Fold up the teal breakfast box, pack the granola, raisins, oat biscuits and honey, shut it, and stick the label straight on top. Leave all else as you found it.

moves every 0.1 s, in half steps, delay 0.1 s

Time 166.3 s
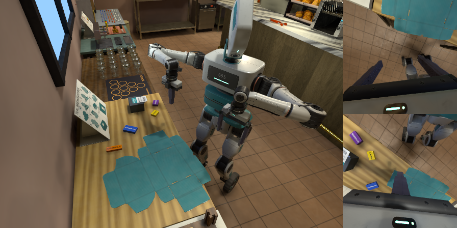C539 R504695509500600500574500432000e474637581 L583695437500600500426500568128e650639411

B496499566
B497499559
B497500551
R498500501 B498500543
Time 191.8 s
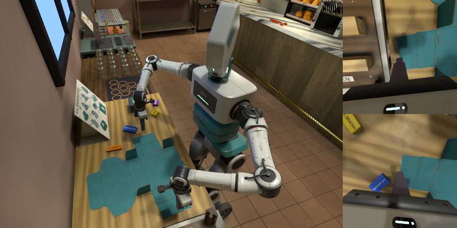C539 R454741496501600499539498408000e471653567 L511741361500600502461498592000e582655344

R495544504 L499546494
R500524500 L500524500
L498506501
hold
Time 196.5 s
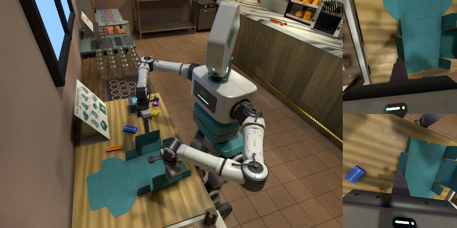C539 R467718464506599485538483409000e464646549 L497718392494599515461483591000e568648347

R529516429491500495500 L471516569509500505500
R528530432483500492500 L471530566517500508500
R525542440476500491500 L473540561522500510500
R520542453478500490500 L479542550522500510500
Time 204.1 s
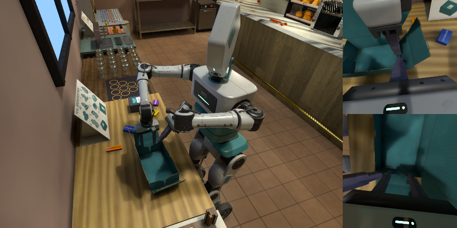C539 R468733454498600500407498463061e462647527 L483731462441577475461500592000e515646412

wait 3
R502516504503498496500
hold
hold
L507494490
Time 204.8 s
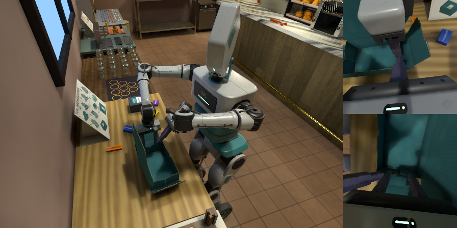C539 R469734455498600499408498461060e461648528 L483731462441577475462500592000e515646411

L525476482500498500510
L538462458504500494509
L542458429505500487516
L539462413508500483500
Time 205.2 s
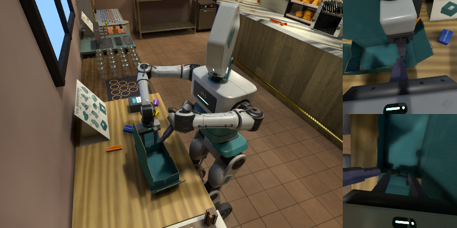C539 R470734455499600499408499461061e461648528 L488727457443578476461500592000e516642406

L539466409507500481516
L536468408506500480500
L533470405508500479510
L522476401510500478500
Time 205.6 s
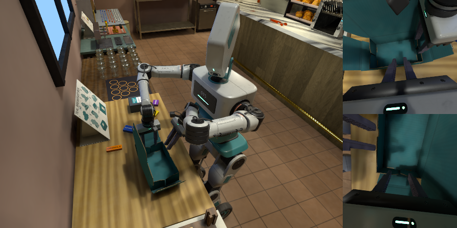C539 R470734455499600499408499461061e461648528 L497719438454586481462500592025e527633380

L514482398509498476512
L505486398510498473500
L503488397510500473510
L504488396510500473500e586504449
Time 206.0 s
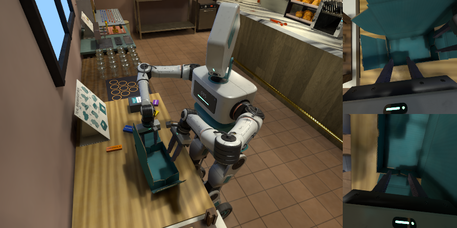C539 R470734455499600499408499461061e461648528 L501714416470595488461500592047e550631358

L510490398509500476507e573504463
L522494401508500479500e569506472
L537498401505500482506
L545498404504500485500
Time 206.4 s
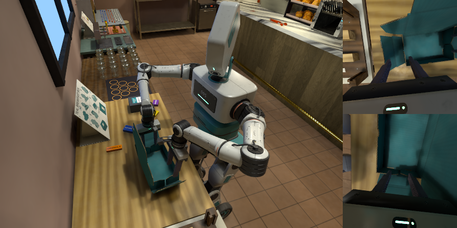C539 R470734455499600499408499461061e461647527 L504712394487599496461499592064e568633348

L550504408505500487504
L544520420503500488500
L536538435501500488500
L517548466
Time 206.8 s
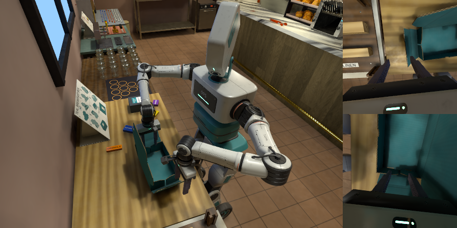C539 R470734455499600499408499461061e461647527 L514713374497600500461499592074e584637344

L502546495499500498500
L497528504
hold
hold
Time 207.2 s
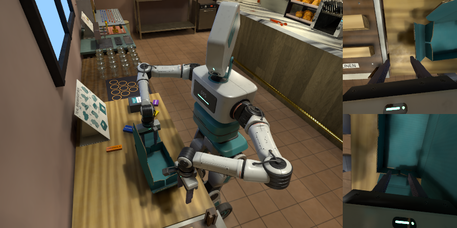C539 R470734455499600499408499461061e461647527 L516722370500600500461500592074e585641344

hold
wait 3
L496502500
hold
hold
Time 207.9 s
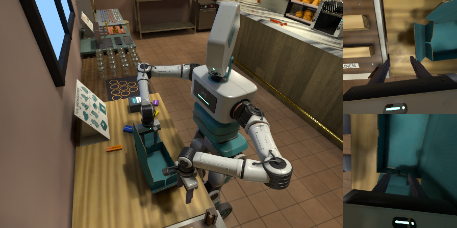C539 R470734455499600499408499461061e461647527 L516722370500600500461500592074e585641344

hold
L493494519
L487486537500498500500e476482505
L482482546
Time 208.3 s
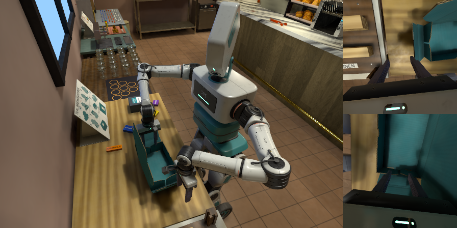C539 R470734455499600500408499461061e461647527 L515721373500600500461500592074e584641344

L480482547
L476484549
L476488549
L477494550
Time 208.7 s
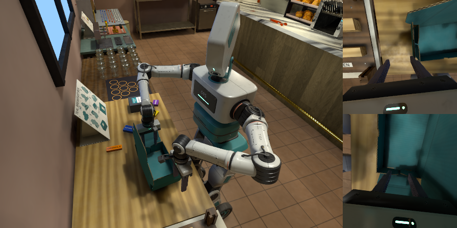C539 R470734455499600499408499461061e461647527 L511717383500600499460500592074e576637346

L475498551
L475504551
L476508549
L478516548e454496519
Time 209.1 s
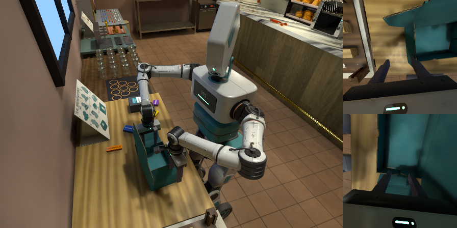C539 R470734455499600499408499461061e461647527 L506717394500600500460500592074e565635349

L479526545
L481534540
L484542532
L487548524
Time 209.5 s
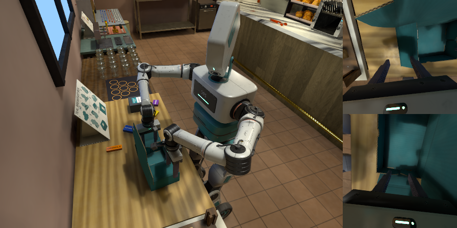C539 R470734455499600500408499461061e461647527 L502723403500600499460501592074e555636353

L492550515501500502500
L496542506495500513500
L498532501490500525494
L501528497487500528500
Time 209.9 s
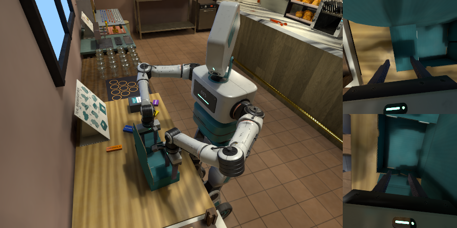C539 R470734455499600499408499461061e461647527 L501732406493600497460500592074e551641355

L501524497487500528487
L501522497487500528500e498508501
L503520496484502527479e491514504
L502518495480502523500
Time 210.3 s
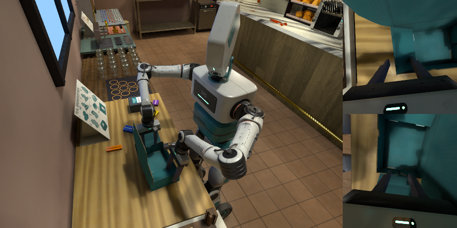C539 R470734455499600499408499461061e461647527 L501737406470595486460501592074e553643354

L504518494476502520470
L503516492474502519500
L504514489474502515500
L500508491484502508500
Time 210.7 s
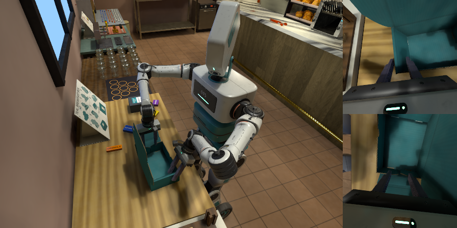C539 R470734455499600499408499461061e461647527 L502740405455584471460510591044e546649357

L499504494494500501500
L499504494
L499504494496500497464
hold
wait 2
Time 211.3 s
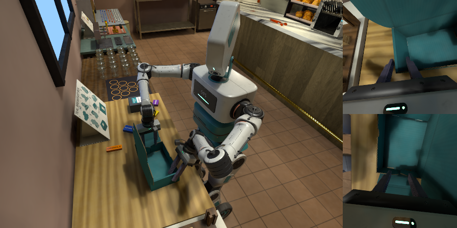C539 R470734455499600499408499461061e461647527 L502740405453582468461513591045e543651360

hold
hold
L497504499496498497500
L497504499499498498500
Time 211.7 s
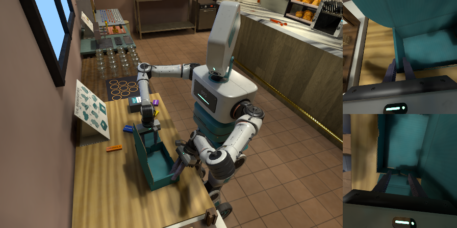C539 R470734455499600500408499461061e461647527 L502740404451582470461511592022e545651359

L497504499504498500500
L497504499504498500500
L497504499504498500500
L497504499504498500500
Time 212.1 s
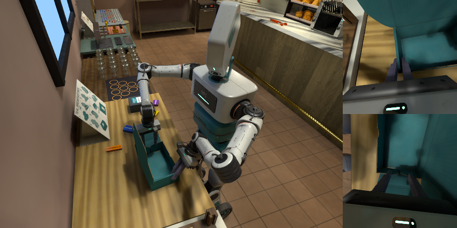C539 R470734455499600500408499461061e461647527 L503740404449582475461504592014e550651355

L497504499504498500500
hold
L496504502
hold
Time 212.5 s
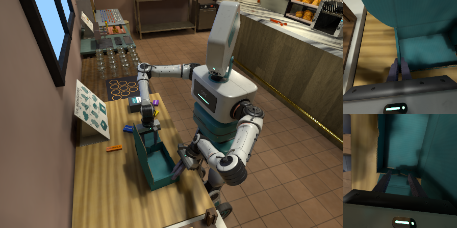C539 R470734455499600499408499461061e461647527 L503740404448583478461500592010e553651353

hold
hold
R505494502501496497500
R513474499501492497494
R519468484500480500500
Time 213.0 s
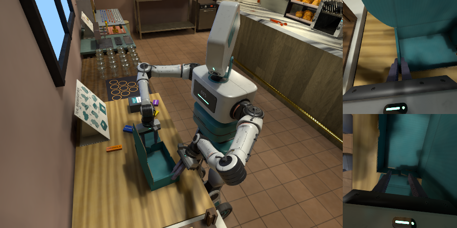C539 R470732455500600500409500459061e461647527 L503740404448583478460500592010e553651353

R525474473500470500487
R528482469500464500500
R524486467500464500495
R523490465500464500500
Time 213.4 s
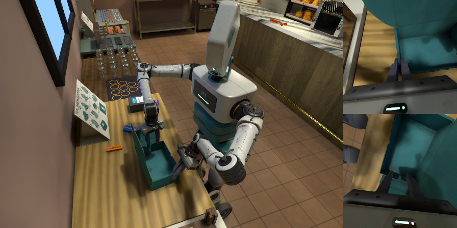C539 R476727450500600500420500439043e462644523 L503740404448583478460500592010e553651353

R522492463500464500494
R520494462500464500500
R516496459500466500494
R516498459500466500500
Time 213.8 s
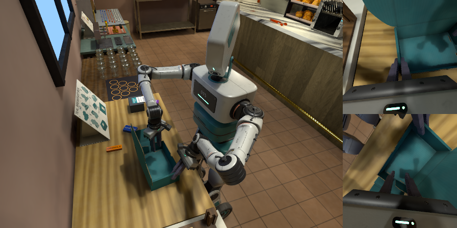C539 R481725441500600500440500420031e463644514 L503740404448583478460500592010e553651353

R515500457500464500494
R515500457500464500500
R515500457499464498495
R517500457499464498500
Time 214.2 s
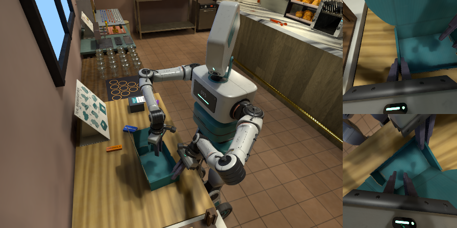C539 R484725432500600500464500407020e466645504 L503740404448583478460500592009e552651353

R515500456500466500494
R514500454498466501500
R513500452498464501496
R512500450500464500500
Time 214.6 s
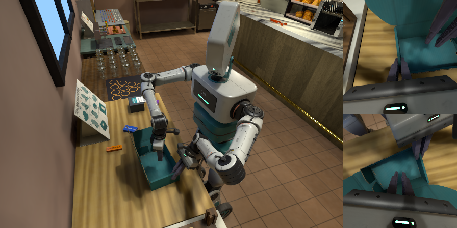C539 R488725422500600500490500400010e469646495 L503740404448583477460500592009e552651354

R508500447500464500500
R508500446498464501500
R508500446498464501490
R507502444500466500500
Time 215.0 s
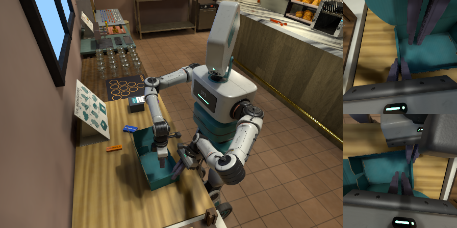C539 R490724410500600500518500402000e475647485 L503740404448583477460500592009e552651354

R506508446500468500500
R505522463498476501500
R501536479498486501500
R500536491498494501500 L497506499
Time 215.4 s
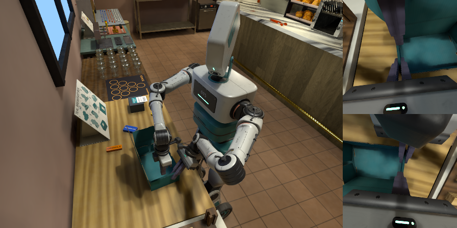C539 R491728401500600501538501407000e483650475 L503740404448583477460500592009e552651354

R501528497 L499508498
R500522500 L499512498
R498522501
R498528501 L499514498
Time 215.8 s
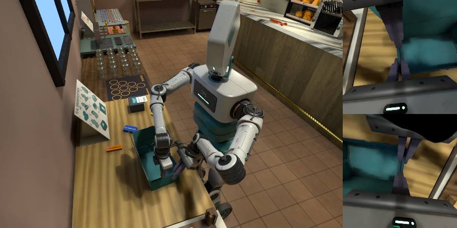C539 R491732400500600500539500408000e484653474 L503740404448582477460500592010e552651353

R498534501
R498538501 L498514496
R500540500
hold
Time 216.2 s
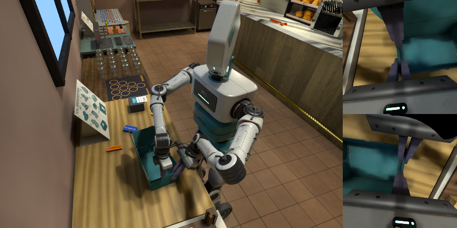C539 R491732400500600499539500408000e484654474 L503740404448582477460500592010e552651353

R500536500
R500516500 L499508498
R499496498 L499502498
R501492497 L499500498
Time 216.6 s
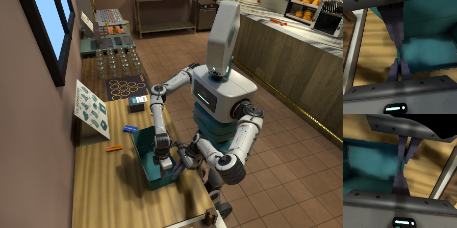C539 R491732400500600500539500408000e484654474 L503740404448582477460500592010e552651354

hold
hold
hold
R497478508
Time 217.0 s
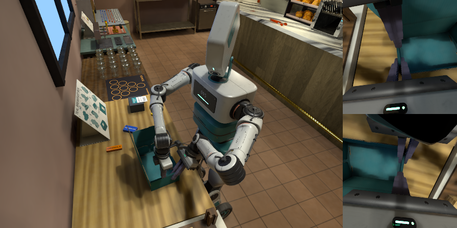C539 R491731400500600500539500408000e484653474 L503740404449583478460500592010e552651353

R494460520500500500510
R486462551 L500500500500500500500
R480472580500500500520
R474478596
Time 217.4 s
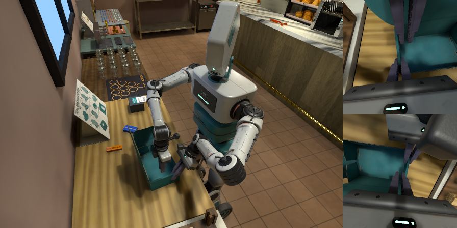C539 R489724408499600500539500408019e479649479 L502740404448583478460500592010e553651353

R476480600501500497509
R476480600
R476480600502500499509
R476480600
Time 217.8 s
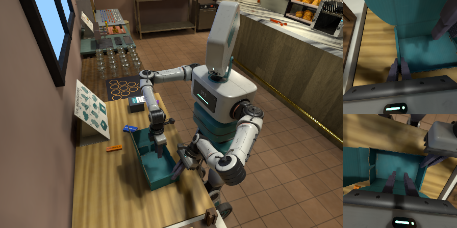C539 R484719429500600499539499408037e467644500 L503740404449583478460500592010e553651353

R476480600502500499509
R476482600e487482595
R477482597504500498509
R476480595
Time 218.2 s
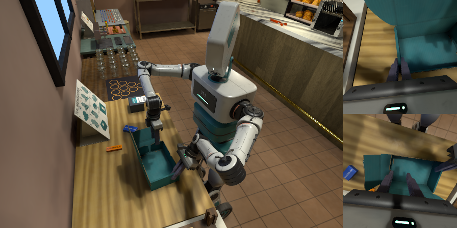C539 R479715451499600499539499408055e462641522 L503740404449583478460500592010e553651353

R477482592502500499504
R481486573
R488490550
R494496525
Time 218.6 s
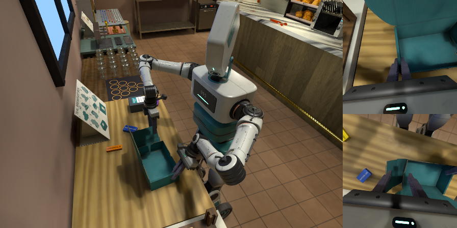C539 R474711468500600499539499408060e463640542 L503740404449583478460500592010e553651353

hold
R500500500
hold
hold
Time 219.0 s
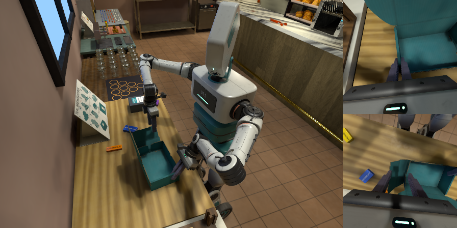C539 R474711470500600500539500408060e464640545 L502740404449583478460500592010e553651353

R490500522500500500503
R478502548500500500510
R468502573
R462504584500500500504e531504585
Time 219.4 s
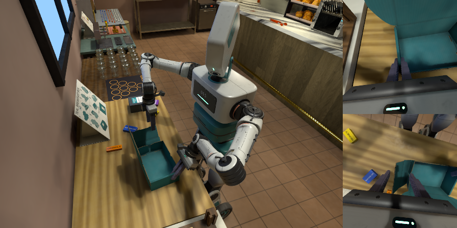C539 R471711477500600500540500408070e465640550 L502740404448583478460500592010e553651353

R464522579
R472538562
R485548534
R497544508
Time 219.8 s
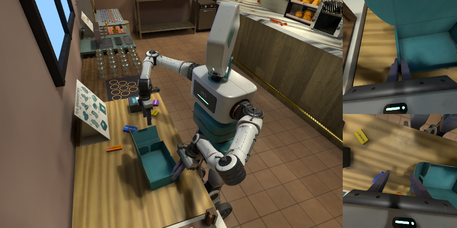C539 R463717493500600499539499408074e471643567 L503740404449583478460500592010e553651353

R501526497
R501508497
hold
hold
R509494481
